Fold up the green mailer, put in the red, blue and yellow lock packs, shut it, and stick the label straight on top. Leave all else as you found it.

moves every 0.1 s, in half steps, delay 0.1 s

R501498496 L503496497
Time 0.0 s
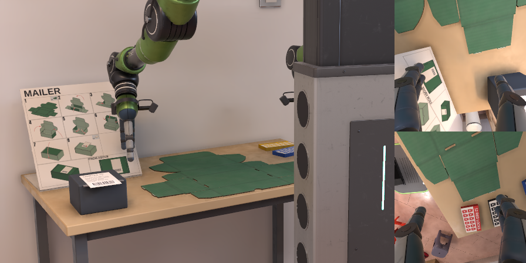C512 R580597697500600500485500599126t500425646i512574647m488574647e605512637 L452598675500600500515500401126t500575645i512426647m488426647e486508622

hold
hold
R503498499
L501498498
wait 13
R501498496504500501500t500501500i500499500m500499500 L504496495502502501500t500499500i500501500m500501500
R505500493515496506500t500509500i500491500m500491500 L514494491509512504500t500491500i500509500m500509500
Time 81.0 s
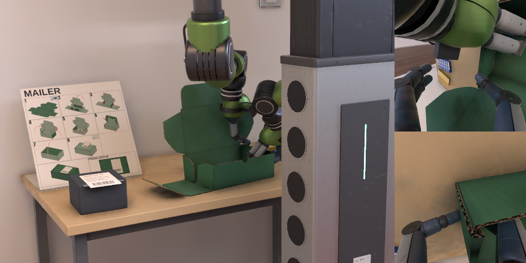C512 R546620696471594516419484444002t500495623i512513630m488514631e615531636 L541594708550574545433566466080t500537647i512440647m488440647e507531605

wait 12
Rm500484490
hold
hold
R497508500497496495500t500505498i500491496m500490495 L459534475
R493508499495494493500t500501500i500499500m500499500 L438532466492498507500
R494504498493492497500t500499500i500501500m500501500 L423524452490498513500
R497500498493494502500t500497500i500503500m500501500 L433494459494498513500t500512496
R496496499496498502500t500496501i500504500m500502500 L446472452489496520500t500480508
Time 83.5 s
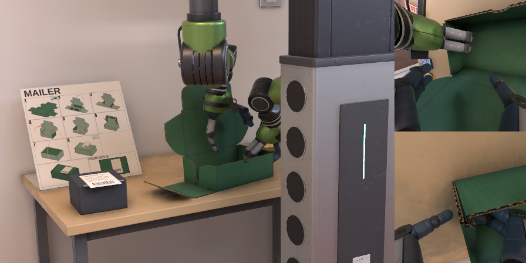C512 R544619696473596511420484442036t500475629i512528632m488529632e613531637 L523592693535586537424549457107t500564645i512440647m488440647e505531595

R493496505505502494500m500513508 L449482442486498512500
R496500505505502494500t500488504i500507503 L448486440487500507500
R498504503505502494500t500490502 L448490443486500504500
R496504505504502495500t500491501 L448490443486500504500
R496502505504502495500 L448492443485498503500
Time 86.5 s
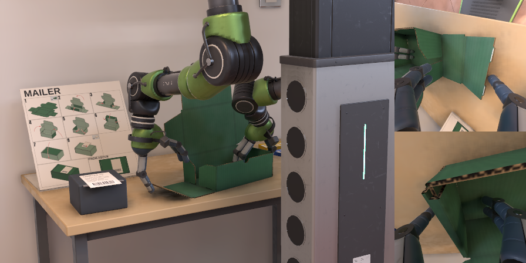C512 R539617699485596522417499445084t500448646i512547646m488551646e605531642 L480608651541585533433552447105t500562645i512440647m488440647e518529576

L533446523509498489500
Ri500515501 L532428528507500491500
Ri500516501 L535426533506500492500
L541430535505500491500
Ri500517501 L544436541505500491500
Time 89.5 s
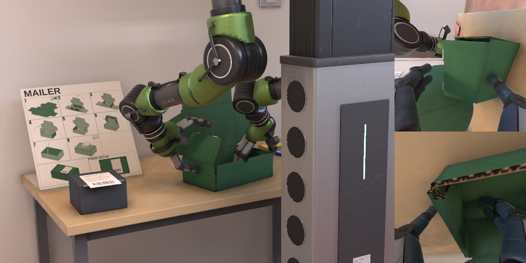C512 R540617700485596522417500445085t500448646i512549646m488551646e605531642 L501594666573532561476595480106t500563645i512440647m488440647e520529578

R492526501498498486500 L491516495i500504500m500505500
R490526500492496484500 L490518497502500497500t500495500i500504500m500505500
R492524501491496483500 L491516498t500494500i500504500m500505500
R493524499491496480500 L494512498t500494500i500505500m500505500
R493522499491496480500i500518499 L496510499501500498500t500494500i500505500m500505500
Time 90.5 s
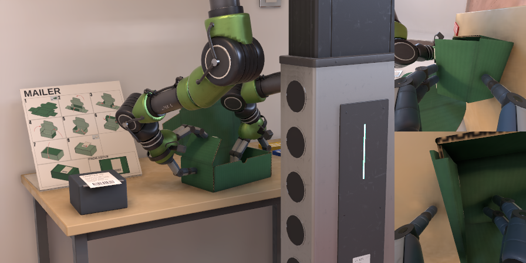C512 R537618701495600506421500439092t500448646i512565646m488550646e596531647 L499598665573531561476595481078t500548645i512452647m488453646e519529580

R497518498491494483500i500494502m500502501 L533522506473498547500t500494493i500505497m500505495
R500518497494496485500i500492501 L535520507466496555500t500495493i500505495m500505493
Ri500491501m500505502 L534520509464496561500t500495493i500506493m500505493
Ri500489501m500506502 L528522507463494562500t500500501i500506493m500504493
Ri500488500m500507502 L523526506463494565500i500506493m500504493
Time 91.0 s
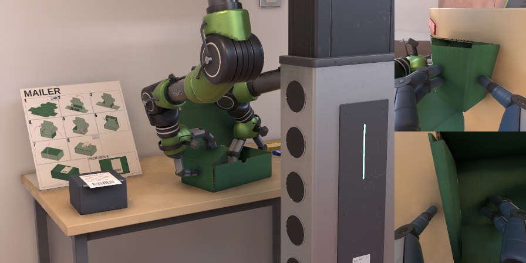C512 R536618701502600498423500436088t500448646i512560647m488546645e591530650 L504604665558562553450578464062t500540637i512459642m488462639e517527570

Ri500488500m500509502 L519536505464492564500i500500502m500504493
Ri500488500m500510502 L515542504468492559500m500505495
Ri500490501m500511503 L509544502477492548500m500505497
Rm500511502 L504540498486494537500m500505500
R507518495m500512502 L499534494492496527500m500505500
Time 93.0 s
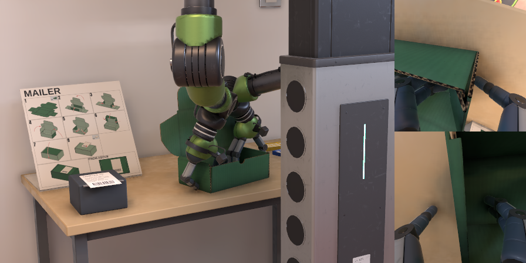C512 R536618701502600498423500436091t500448646i512552646m488561646e591530650 L504619663506592538422528444043t500531635i512468637m488474630e502529573

Ri500499501m500494502 Lt500496498i500503498m500505499
Rm500492502 Lt500496498i500503498m500505499
Ri500499501m500491502 Lt500496497i500503498m500505499
Ri500499501m500489502 Lt500495497i500503498m500505499
Rm500487501 Lt500495496i500503497m500506498
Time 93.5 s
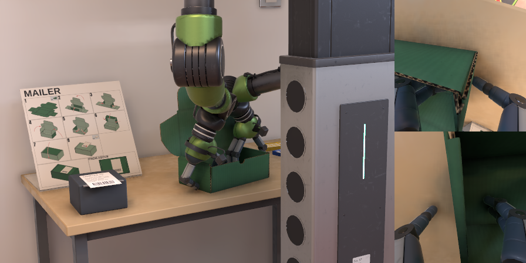C512 R536618701502600498423500436090t500448646i512551646m488560646e591530650 L503619663506592538422528444036t500528633i512473634m488477629e502529573

Rm500486501 Lt500487492i500511494m500514497
Rm500484501
Rm500483501 Lt500491496i500506497m500511497
Rm500482502 L504496501t500490496i500503499m500510496
Ri500501502m500482502 Lt500489495i500503498m500511494
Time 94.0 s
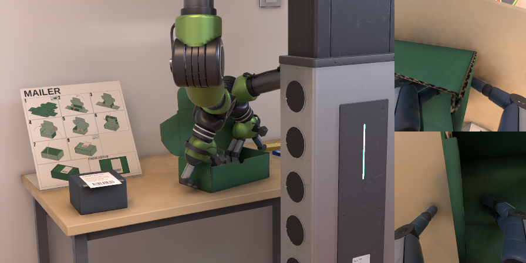C512 R536618700502600498423500436088t500448646i512549646m488557646e591530651 L503619663507592538422528444025t500525629i512481629m488484630e502529573

Ri500502502m500482502 Lt500488495
Rm500481501 Lt500486494i500506498m500513493
Rm500482501 Lm500513492
Ri500504501 Lt500486494i500506498m500514492
Ri500505501 Lt500486494i500506497m500515491
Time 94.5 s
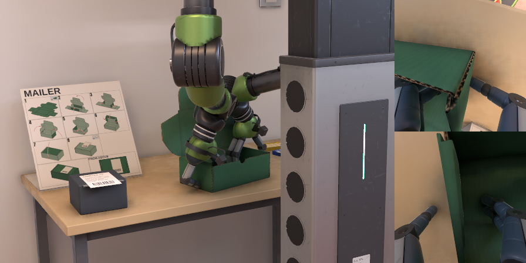C512 R536618701502600498423500436083t500448646i512547647m488548646e591530650 L504619663507592538422528444021t500523629i512483628m488486630e502529573

Ri500506500m500490501 Lt500486494i500506497m500515491
Ri500507500m500493501 Lt500486494i500507497m500516490
Rm500495501 Lt500486494i500507497m500516490
Ri500506500m500498502 Lt500486494i500507497m500516489
Rm500500502 Lt500485494i500507497m500517489
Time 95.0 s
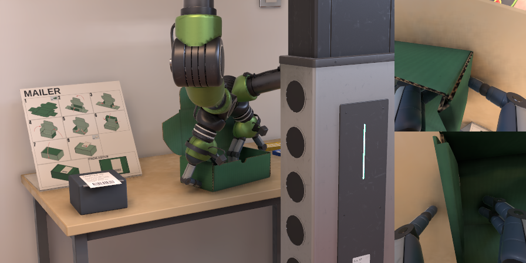C512 R536618701502600498423500436081t500448646i512550647m488542646e591530651 L504619663506593537422528444015t500520629i512486628m488489629e502529573

R508520496m500501502
Rm500503502 Lt500485493i500507496m500517487
Rm500504502
Rm500506502
R507516495t500503500i500499500m500496496 Lt500487495i500505497
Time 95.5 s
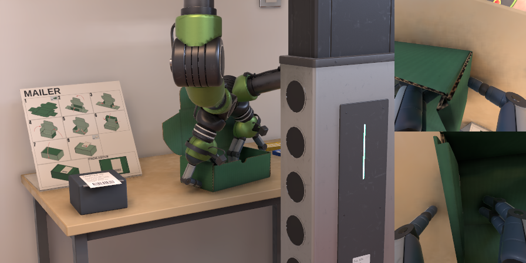C512 R536618701502600498423500436081t500448646i512550647m488543646e591530650 L504619662506593537422528444013t500519629i512488628m488490629e502529573

R503494493507500495500t500504500i500496500m500496494 L502498504t500490497i500503498m500514488
R500466490511500499500m500495494 L502502504t500492497i500501499m500512489
R494438488513498503500t500504500i500494500m500496494 L502506501i500500499m500511491
R486420486511498509500t500504499i500495498m500496493 L501510496t500494498m500510493
R475424477505498517500t500504499i500495497m500496494 Lt500497499i500498501m500505497
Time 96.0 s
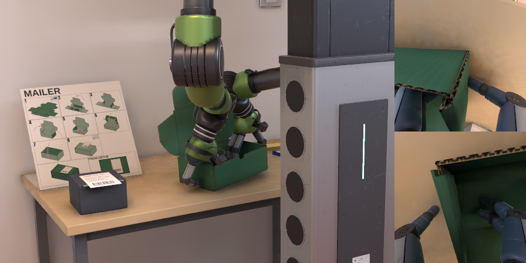C512 R535612700501600503423503436072t500452646i512546646m488537639e593531648 L504620663506593537422528444013t500519629i512487628m488491628e502529574

R462434470498498522500t500505496i500494493m500496493 L501506496
R452446464490498525500t500506493i500495493m500496495 Lt500497499
R443454462486496527500i500496493m500496497 Li500500499
R440458457482496529500t500501499i500496493m500496499 Lt500496499i500501500m500507496
R435462453481496531500t500504503i500496494m500495500
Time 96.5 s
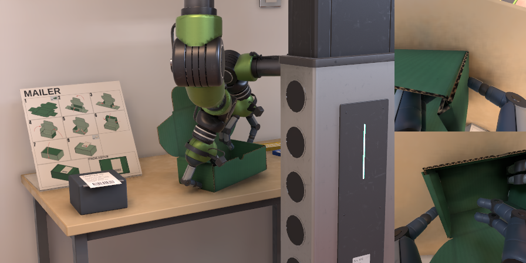C512 R527600694486599500425489435065t500451639i512537638m488530631e598531646 L503620663506593537422528444014t500520629i512486628m488491628e502529574

R433464449479496532500i500495494m500495500
R430468447477496533500t500515503i500495496m500495500 Lt500492496m500502501
R427474444477496533500t500519504i500496498m500495500
R422482440475496534500t500515507i500496500m500495500
R419502435473496534500t500516507i500495500m500495500
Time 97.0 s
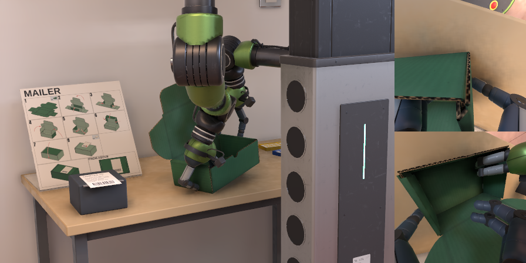C512 R516591687469595490430470435085t500424638i512530631m488523631e599531645 L502621660505593536422526443019t500525629i512486629m488493628e502529572

R415524430467496535500t500517508i500495500m500495500
R415544427464496535500t500520510i500495500m500495500
R500500500500500500500t500538515i500505509m500508510 L497500500500500500500
R513496506t500562516i500518515m500525515
R518494509t500571515
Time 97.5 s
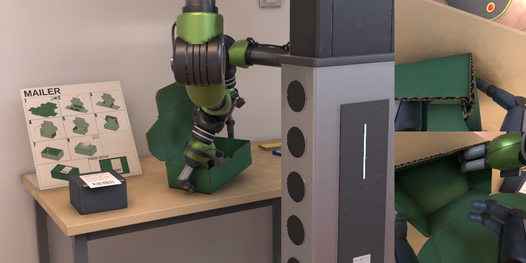C512 R508589683464592486436464432102t500406633i512528636m488522636e596531646 L502620658504594535423525442023t500530629i512486629m488494628e502528571

Rt500564506
Rt500560502i500507503m500509502 L509500517
Rt500555500i500504501
hold
R497520488487500507500t500544500i500505500m500506500
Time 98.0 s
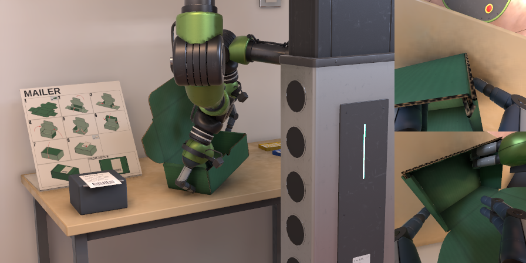C512 R510587687466594491433470432091t500438642i512546647m488545646e597531646 L501621656504594534423524441020t500527629i512486629m488494628e502528570

R513522510489498504500t500542500m500505500
R525534530497492495500
R527556537508482481500t500537499
R524578534518474468500t500529498
R520594529522470463500t500520498
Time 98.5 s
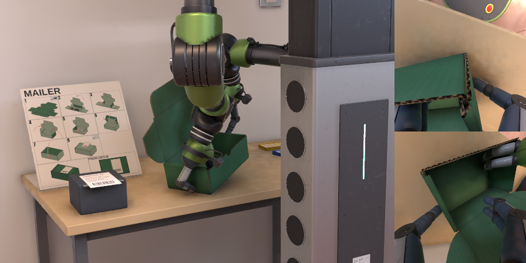C512 R515591692474596493435477427073t500460645i512550647m488550646e596531646 L501621657504594534423524441020t500527629i512486629m488494628e502528570

R515602520519474467500t500515499
R510604510512482479500t500511500
R504600501506490489500t500509500
R502588497t500507500
R501578496t500505500
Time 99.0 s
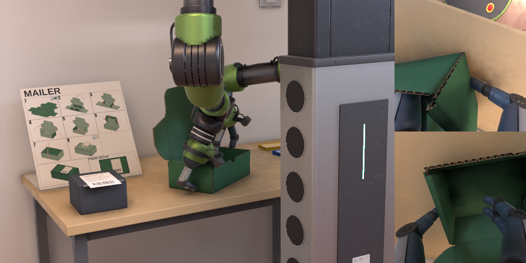C512 R518610697493600502444497417073t500460646i512550647m488550646e589530649 L501621658504594534423525442018t500523628i512484630m488492630e502529571

R501564496t500504501
R501550496t500503501
Rt500503500 Lt500491498i500503498m500504498
Rt500502500
Rt500501500
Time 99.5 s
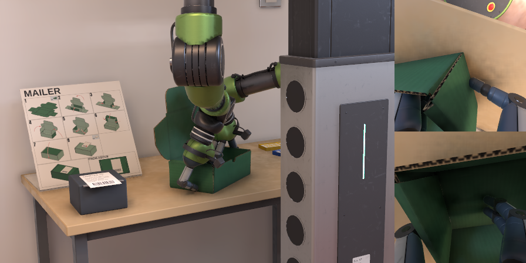C512 R517618697493600502444497417078t500455646i512550646m488550646e585529651 L501621658504594535423525442017t500522629i512484630m488492630e502529571

Rt500500501
Rt500499501i500502502
Rt500498501
Ri500503502
Rt500498500
R502524494498502503500t500497500i500505502 L505500509
R494526482492502507500t500496500 L509500515504502498500
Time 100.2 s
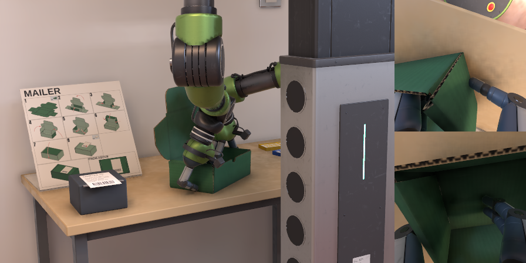C512 R517618696493600501444497417079t500452646i512548646m488550646e585529651 L501621658504594535423525442017t500522629i512484630m488492630e502529572

R494526475489506507500i500506501 L511498519504504498500
R503526477490510503500t500498501i500509501 L511498522504506498500
R521526481493518497500i500508500 L510496526504510498500
R535524482493524492500t500505502i500502499 L509494530507514498500
R547524479495532491500t500507502i500498499 L510494536508518496500
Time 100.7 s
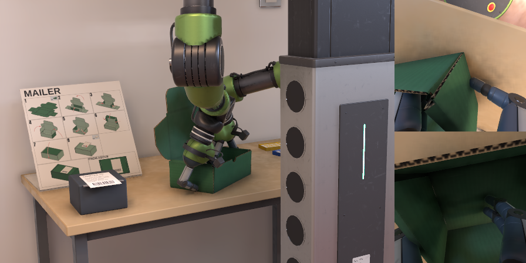C512 R517618695492600498440494420093t500442644i512554648m488550646e584529651 L502621659505594535422526443017t500523629i512485630m488493630e502529572

R553524478493536492500t500507502i500502499m500498500 L510494539508520496500t500490496m500502498
R556522478495540493500t500511502i500498500m500495500 L512494543508520496500t500489496i500501499
R556522478495542496500t500510502 L512494546507520495500
R556522478495542496500 L514496547507520495500
R554524477497540498500 L515496548507520495500
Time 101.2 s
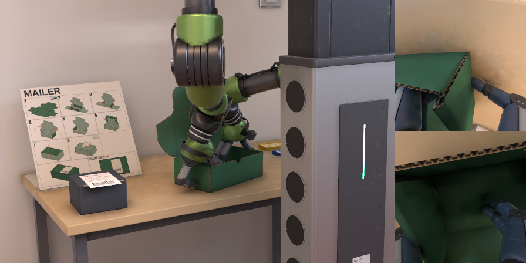C512 R526618693496600497422495437090t500444644i512554647m488549646e587530650 L502620663512592537416529454018t500525630i512486629m488493629e503529572

R549524477497536498500 L517496547505518497500
R543524478497532498500 L518496542505516497500
R535524479497526498500 L516496538505512497500
R525524482497520498500
R517524485t500507502i500499501 L513498526502506497500
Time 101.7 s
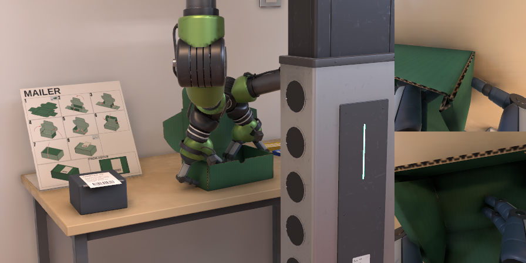C512 R534618691496600498411496455089t500444644i512553647m488548646e592530649 L504620668517591537412532463019t500525630i512486628m488493629e504529575

Rt500506502i500500501m500498501
Rm500499501
Rt500505502
Rt500507502i500499500m500498501
Rt500508501i500498500m500497500
R504524488 Lt500490497m500502499
R500526484 Lt500496499m500501500
R496528479t500508502m500497501 Lt500501500i500499500m500499500
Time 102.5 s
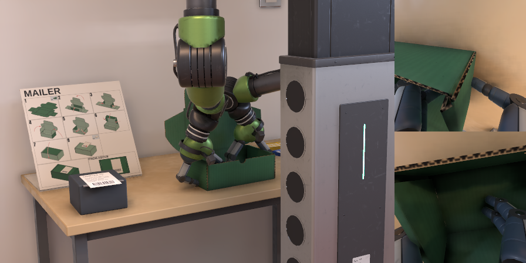C512 R535618690496600497409495458090t500444644i512554647m488548646e593531648 L504620669519591537412532465019t500525630i512486628m488492629e504530576

R493530474t500508502i500499500m500498501 L510496516t500502500i500498500m500498500
R490532471t500507502i500501500m500500501 L507494513t500501500i500496500m500496500
R490532474t500507502 L506492512t500500499i500495500m500496500
Rt500507502i500502500m500501501 L504488511t500498499i500492501m500486500
R492532484t500507502 L504486511t500495499m500483500
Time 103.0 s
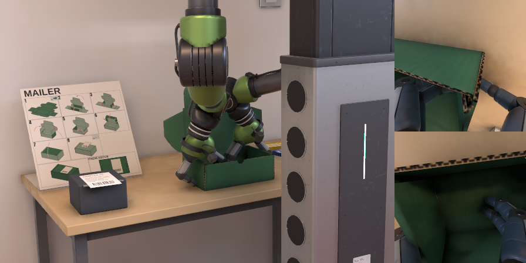C512 R534619688496600497409495459093t500440643i512554646m488547646e593530648 L505619670518591537412532465035t500537630i512482629m488488630e504530576

L504482508t500492499i500495502m500482500
Rt500509502 Lt500492499i500499501m500496500
Rt500511503i500499501m500500501 Lt500486497i500504499m500508499
R499532489498500496500 L504492508t500479493i500510496m500517496
Lt500471488i500515494m500519494
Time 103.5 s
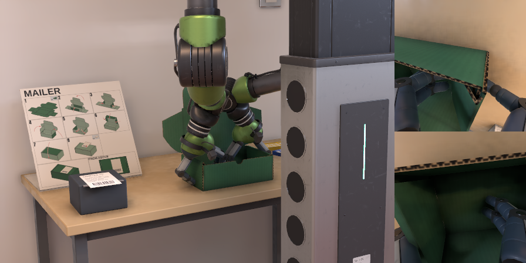C512 R533619688495600497409495459094t500439643i512554647m488547646e592531648 L505617670519591537412533465047t500541632i512477630m488477630e504530575

Rt500512503m500499501 Lt500471488i500512495
Rt500513503i500498501m500498501 Lt500475490i500506498m500506498
Lt500482494i500498502m500499502
L510488513t500486496i500495503m500496503
Lt500489497i500493503m500495503
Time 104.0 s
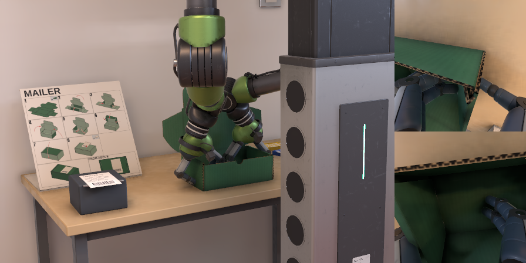C512 R533619688496600497409495459094t500439643i512554647m488547646e593531648 L504617669519591537412533465030t500536631i512488626m488490626e504529575

Lt500491497i500494502m500495502
Lt500491498i500495502m500495502
Lt500491498i500496501
Li500498501
Lt500487497i500501500m500501500
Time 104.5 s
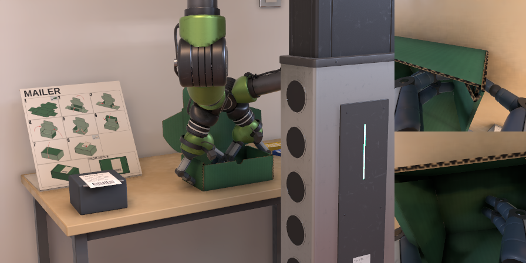C512 R534619688496600497409495459094t500439643i512554647m488547646e592530648 L505617669519591537412533465042t500540632i512480629m488483629e504529575

Lt500484496i500502499m500502499
L503496510502502501500t500481494i500505498m500505498
L498496512499504507500t500474490i500509496m500509496
L494494513497504510500t500471487i500510495m500510494
L492494514496502515500t500472486i500510496m500510495
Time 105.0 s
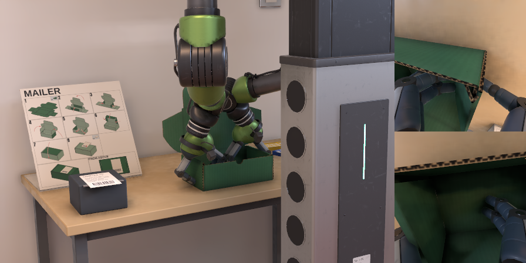C512 R534619688496600497409495459094t500439643i512554647m488547646e592531648 L504617669518591537412531465033t500536631i512485627m488488628e504529575

L491492511495500516500t500474487
L494494511496500515500t500477488i500505499m500506499
L497494507497498510500t500479490i500504500m500506500
L498494509t500480490i500505500m500506499
L501496508499500504500i500505499m500507498
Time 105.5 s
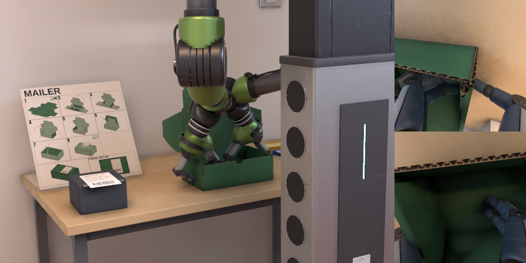C512 R534619688496600497409495459094t500439643i512554647m488547646e592531648 L501618669510594533409523464014t500525627i512493625m488495626e503530577

L501500508499500504500t500481490i500505498m500508497
L501504508499500504500t500481490i500506498
L501508508498500506500i500505498
L501514508498498506500
L501518508498498506500t500483491
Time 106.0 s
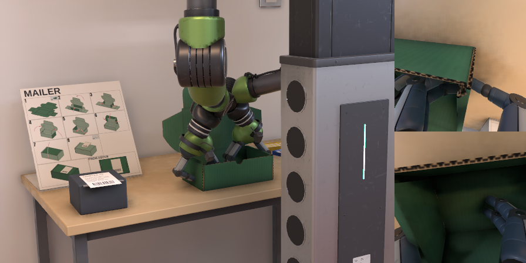C512 R534619688496600497409495459094t500439643i512554647m488547646e592530648 L500618669507594532409519463008t500521627i512496625m488497626e503530578

R499530489 L499520507t500484492
R502524491 L502522507496500505500
R508512493 L502522507496500505500
R517490501 Lt500488495
R523464506i500497500
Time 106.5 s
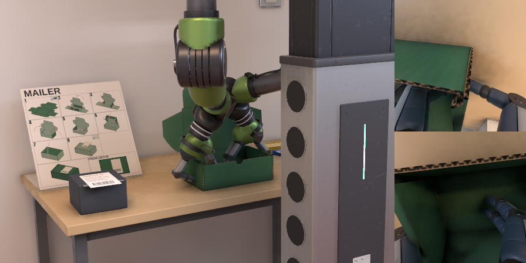C512 R534618688496600497409495459091t500442644i512554647m488548646e592530648 L499620669503595531409515462003t500517622i512496625m488497626e503530580

R524432512 Lt500490497i500504499
R520404513t500501500i500498499m500505500
R509396507 L504514501t500491498
R499402502
R496432499
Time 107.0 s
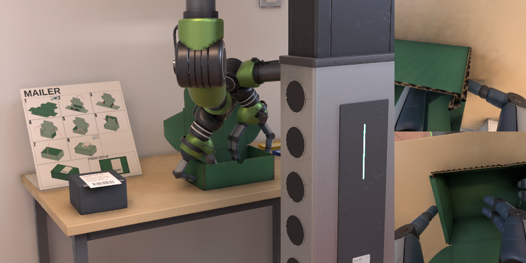C512 R537604689497600497409496459084t500449646i512551647m488549647e598531646 L500620669503595531409515462003t500515622i512495625m488495626e503531581

R497462500
hold
hold
hold
L502500501500500500500
hold
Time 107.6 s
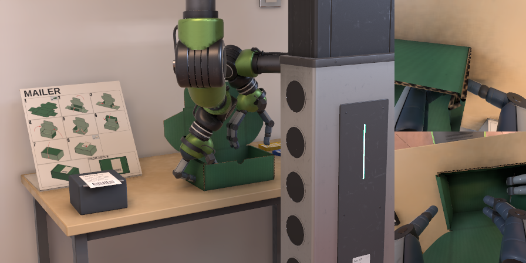C512 R537597689497600497409496459085t500449646i512551646m488550646e599531645 L500620669503595531409515462003t500515622i512495625m488495627e503530581

hold
Lt500489495i500509496m500511494
hold
R501498498 L500506497
R502488507505498497500 L496514489499498502500
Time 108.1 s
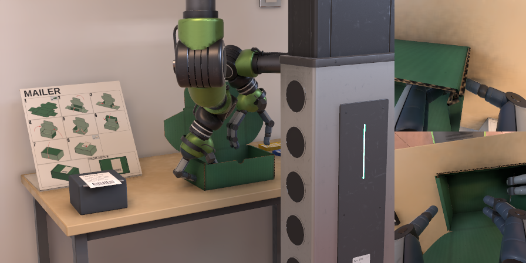C512 R537597689497600497409496459085t500449646i512551646m488550646e599531645 L500620670503595531409515462003t500514623i512494627m488495628e503531581

R506480515511498493500 L493522479496496502500
R506480515512498494500 L492522478
L493522479
hold
R498498499501500498500
